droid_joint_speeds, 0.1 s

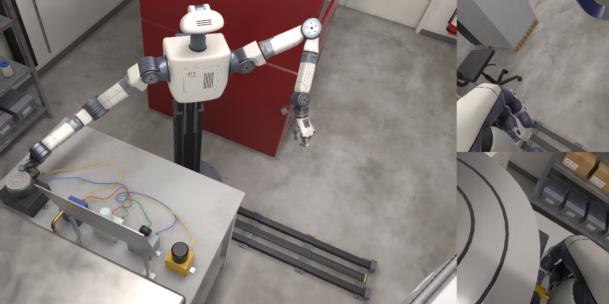R joints -9 49 40 54 16 -73 87, 222 -832 33, 23 3 -97, -63 -76 -17, 0, tips 17 36 105, 18 58 108, 7 45 62, -11 43 56, -22 42 50. L joints -4 120 -32 128 36 -24 96, 415 435 232, 3 -9 -100, -96 -27 0, 14, tips 18 -27 107, 17 -68 108, 7 -44 75, -10 -40 66, -22 -39 60. Torso joints 851. Base. Camera 1480 -370 1681, -58 24 -78, 27 96 9

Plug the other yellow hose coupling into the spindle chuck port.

[0.13, 0.05, -0.09, -0.12, -0.02, 0.02, -0.01, 1.00, -0.001, 0.012, -0.023, 0.000, 0.013, 0.020, 0.000, 0.000, 0.000, 0.000, 0.000, 0.000, 0.000, 0.000, 0.000, -0.04, 0.00, 0.05, -0.01, 0.02, -0.01, -0.01, 0.86, 0.000, 0.000, 0.000, 0.000, 0.000, 0.000, 0.000, 0.000, 0.000, 0.000, 0.000, 0.000, 0.000, 0.000, 0.000, 0.000, 0.000, 0.000, 0.00]
